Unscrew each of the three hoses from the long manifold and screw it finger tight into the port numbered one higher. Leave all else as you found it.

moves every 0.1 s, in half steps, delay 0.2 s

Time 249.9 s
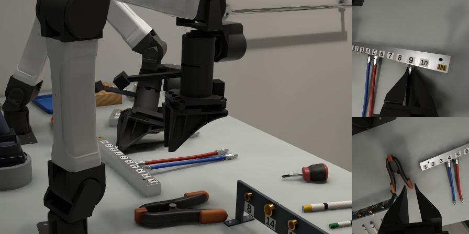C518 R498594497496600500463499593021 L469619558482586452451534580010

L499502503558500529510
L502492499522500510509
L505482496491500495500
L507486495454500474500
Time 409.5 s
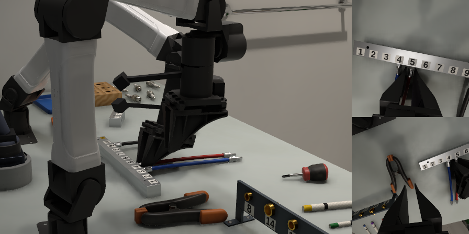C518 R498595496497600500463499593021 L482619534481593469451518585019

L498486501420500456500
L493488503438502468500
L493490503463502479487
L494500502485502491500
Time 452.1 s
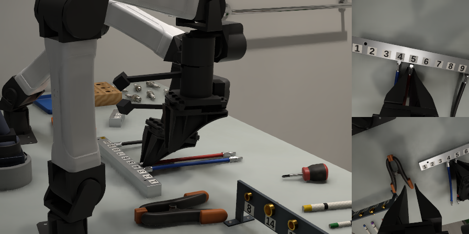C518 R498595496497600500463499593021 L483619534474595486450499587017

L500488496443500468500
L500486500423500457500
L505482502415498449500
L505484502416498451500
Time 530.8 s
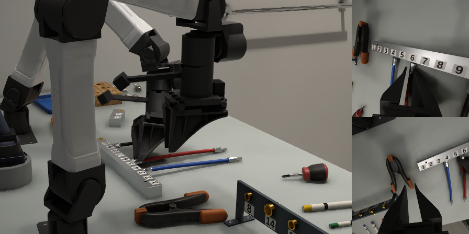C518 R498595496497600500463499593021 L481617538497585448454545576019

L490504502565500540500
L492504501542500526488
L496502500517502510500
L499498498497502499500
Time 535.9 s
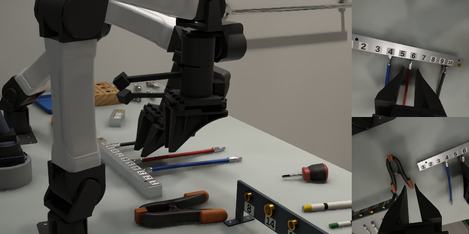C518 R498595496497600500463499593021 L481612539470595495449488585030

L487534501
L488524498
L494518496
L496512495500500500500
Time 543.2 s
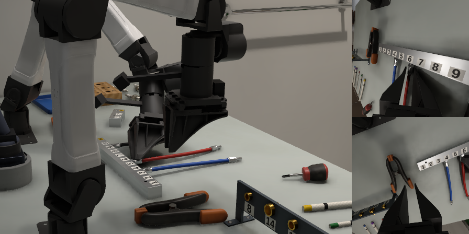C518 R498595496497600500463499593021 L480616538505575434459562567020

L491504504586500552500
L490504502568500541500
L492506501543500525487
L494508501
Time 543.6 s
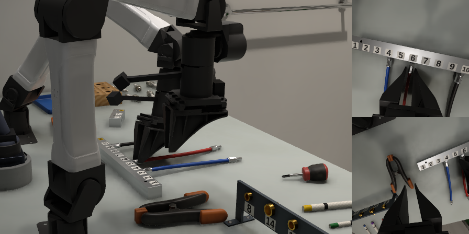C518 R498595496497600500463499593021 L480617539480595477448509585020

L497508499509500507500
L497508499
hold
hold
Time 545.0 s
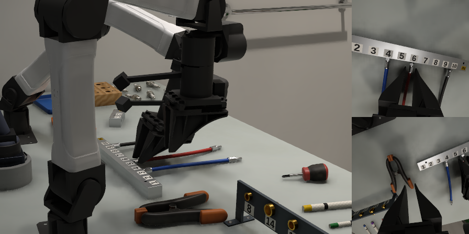C518 R498595496497600500463499593021 L480616539469595494448488584022

L504482500
L503482501500500496500
L502480499
hold
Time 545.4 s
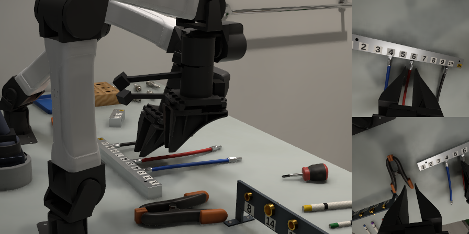C518 R498595496497600500463499593021 L481613539470595494448488585022

L503482501498500494500
hold
hold
hold
hold
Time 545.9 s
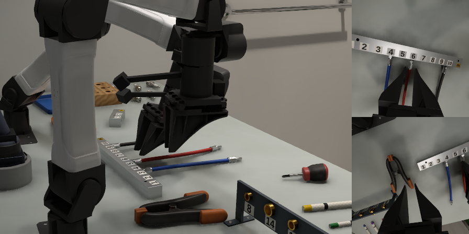C518 R498595496497600500463499593021 L481611539470595494448489585022

L500498500502500499508
L500506500
L499516503503500501500
L496526502503500503500
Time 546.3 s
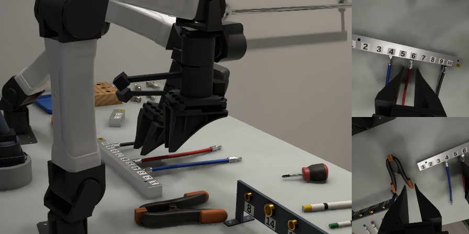C518 R498595496497600500463499593021 L481611539471595494448489585030

L491532499
L489534500
L487532501
L489524500
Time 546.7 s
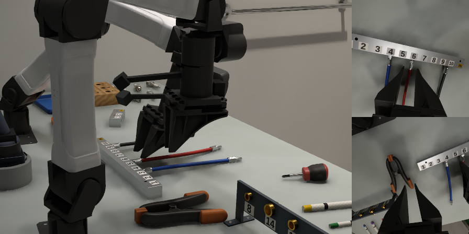C518 R498595496497600500463499593021 L481614539471595495448489585030

hold
L497508499501500502500
hold
L497506499501500502489
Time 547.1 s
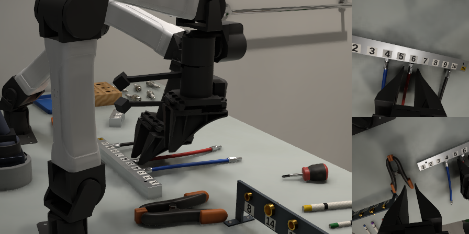C518 R498595496497600500463499593021 L480617539469595495448487584030

hold
hold
hold
L497506499501500502487
hold
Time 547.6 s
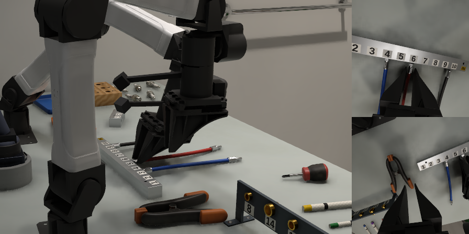C518 R498595496497600500463499593021 L480617539469595495448487584019

hold
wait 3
L497506499501500502512
hold
hold
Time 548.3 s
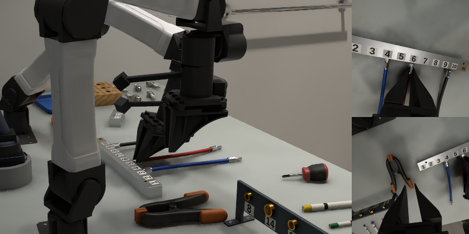C518 R498595496497600500463499593021 L480617539469595495448487584010

hold
L499502498
L499496498
L503486497
L506478498
L507474497499500498500
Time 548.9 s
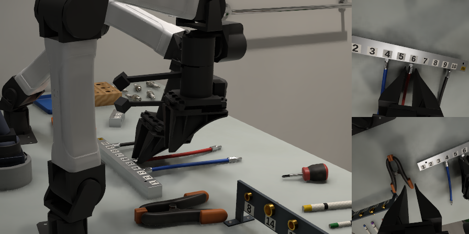C518 R498595496497600500463499593021 L480617539469595495448487584022

L503476497499502498500
L501480497498502496500
L504482500
L504482500
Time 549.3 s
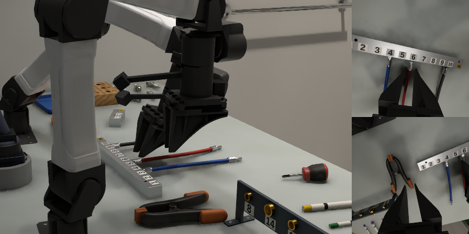C518 R498595496497600500463499593021 L480613539470595495448488585022

hold
hold
hold
hold
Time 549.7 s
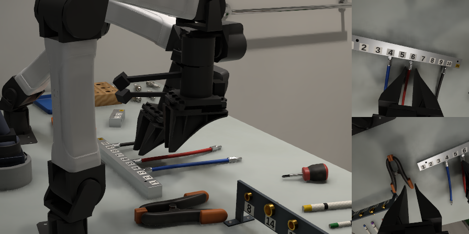C518 R498595496497600500463499593021 L481612539470595495448488584022

hold
L503494501499500498508
L503502501500500500500
L497514499501502502500
L496528500
L494536502502500504500
L490540502
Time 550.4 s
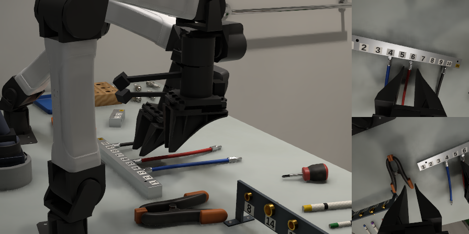C518 R498595496497600500463499593021 L480612539470595495448488585030

L492534501
L494528501
hold
hold
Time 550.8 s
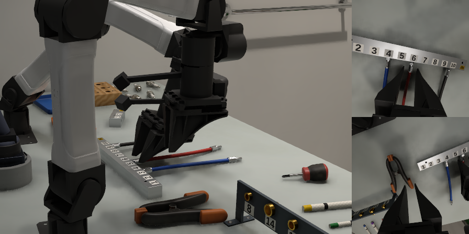C518 R498595496497600500463499593021 L480616539469595495448488585030

hold
L495512498501500502489
hold
hold
hold
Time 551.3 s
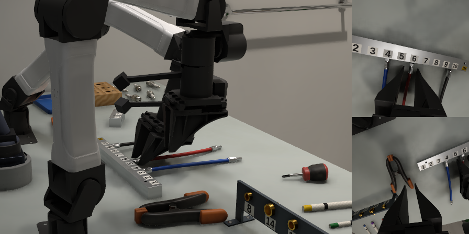C518 R498595496497600500463499593021 L480617539469595495448488585030

L497508499501500502487
hold
L497508497
hold
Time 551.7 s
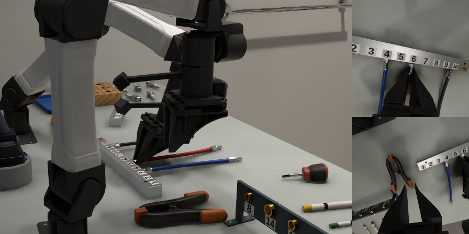C518 R498595496497600500463499593021 L480618539469595495448487585011

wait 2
L499498498496500500500
L501490497486500493500
L500488496461500480500
L500486496437500464500
L498486496417502453500
L498482496410502447500
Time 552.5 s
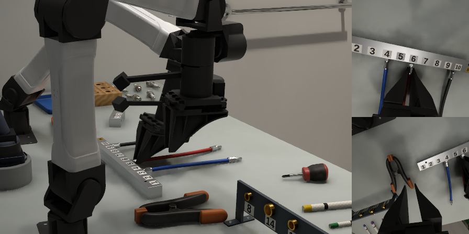C518 R498595496497600500463499593021 L480617539475596484447500585010

L497480497407502446500
L493478499412502448500
L491478499432502459500
L491480499457502475510
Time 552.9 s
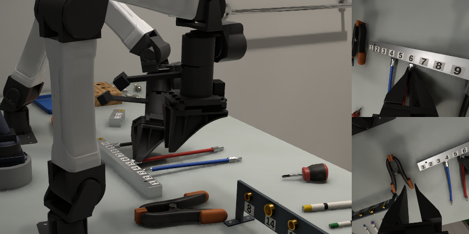C518 R498595496497600500463499593021 L480617539502579439456556570010

L494486496481502491509
L496494491502502504500
L501500493530500520500
L502504495558500534500
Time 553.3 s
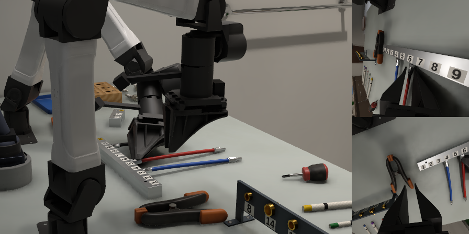C518 R498595496497600500463499593021 L480616539511563423465575557019

L505506496577500543500
L498510501587500550500
L494508502591500554500
L492502501586500552500
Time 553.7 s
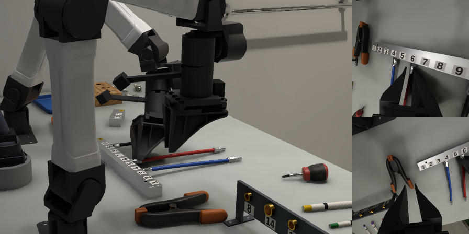C518 R498595496497600500463499593021 L481616538497585448453545576019

L492502501565502540500
L492504501542502526487
L496502502517500510500
L500498500497500497500
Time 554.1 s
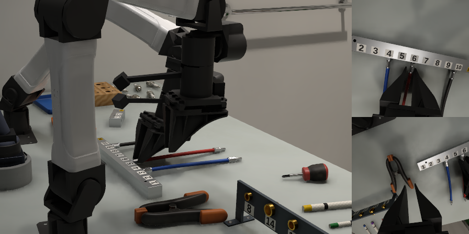C518 R498595496497600500463499593021 L480617539472595489448495585019

L500498496468500481500
L502498495439500465500
L500496496419502452496
L499494494412502447500
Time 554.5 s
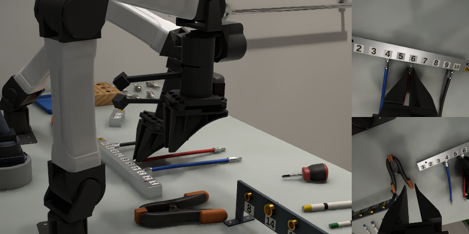C518 R498595496497600500463499593021 L480616539475595484447501585010

L498492494409502446500
L498490494412502448500
L498488496433502461500
L498490496458500474510
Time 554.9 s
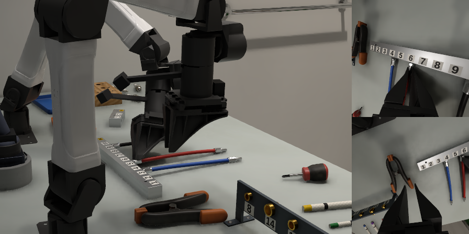C518 R498595496497600500463499593021 L480616539501579438456556570010

L499494494484500487500
L501498493504500498500
L502502495531500517500
L503506497560500533500
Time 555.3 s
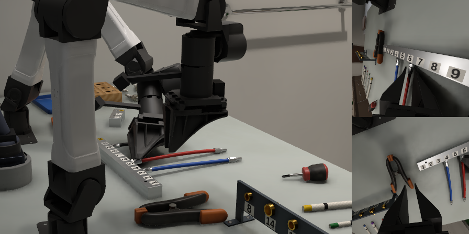C518 R498595496497600500463499593021 L480616539511563423465575556020

L505506496577502543500
L499508498587502550500
L492508501588500553500
L490504502588500552500
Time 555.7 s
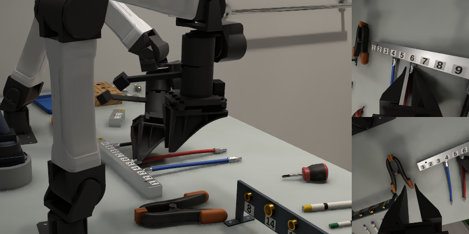C518 R498595496497600500463499593021 L481616538497585448454545576020

L490504502568500541500
L492504501543500525487
L494502501517500510500
L498498501495500498500
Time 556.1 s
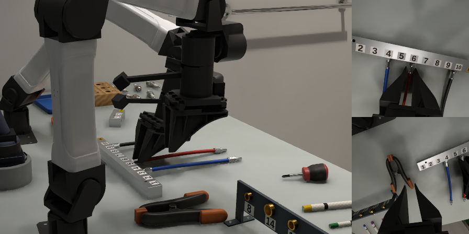C518 R498595496497600500463499593021 L480617539472595489448495585020

L501498497469502483500
L500496496440502467500
L500496496419502454496
L500492496410502447500
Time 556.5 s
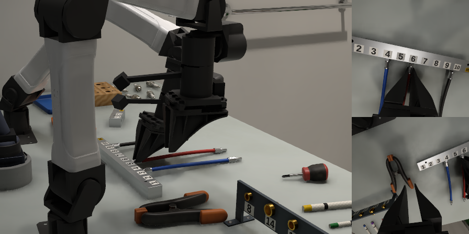C518 R498595496497600500463499593021 L480617539475596483447501585010

L498490496409502446500
L496488495414502448500
L497488497434502459500
L498488496458502472510
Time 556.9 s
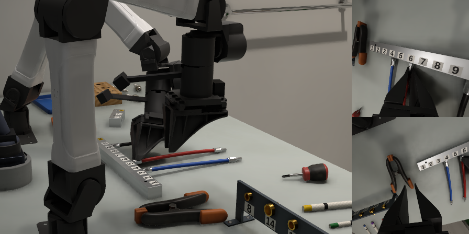C518 R498595496497600500463499593021 L480616539501579439456556570010

L500494496484502487509
L503498492504502498500
L502504495531500517500
L502506495558500534500
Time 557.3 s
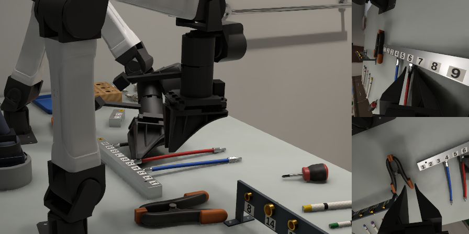C518 R498595496497600500463499593021 L480616539511563423465575556019

L503508497578500545500
L497510499588500552500
L490508502591500554500
L488504503586502552500
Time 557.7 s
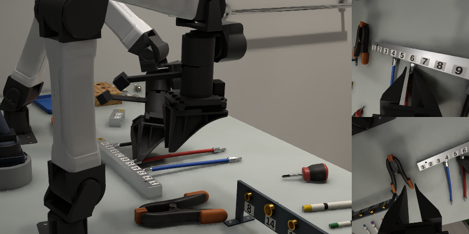C518 R498595496497600500463499593021 L481617538497585448453545576019

L489502500567502539500
L491506499542502526488
L494508501521500513500
L497508499
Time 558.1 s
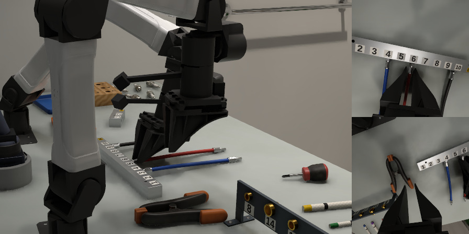C518 R498595496497600500463499593021 L479617538472595489448494585019

hold
hold
hold
L499508498505500502512
